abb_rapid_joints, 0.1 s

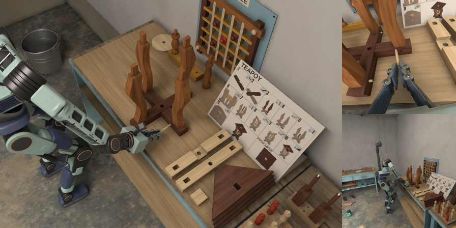R joints 92 67 24 89 56 38 39, 390 -484 65, 80 8 -60, 13 -99 4, 6. Torso joints 348. Base. Camera -38 -1112 1247, 37 46 -81, 79 -61 1
MoveAbsJ [92.2,67.4,24.1,89.4,56.3,38.4,39.4], vmax, fine, tool0;
g_MoveTo 6.3;
Set_torso [348.3];
Set_base [0.0,0.0,0.0];

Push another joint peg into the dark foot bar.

MoveAbsJ [96.6,73.8,28.3,89.5,62.3,35.2,33.1], vmax, fine, tool0;
g_MoveTo 0.0;
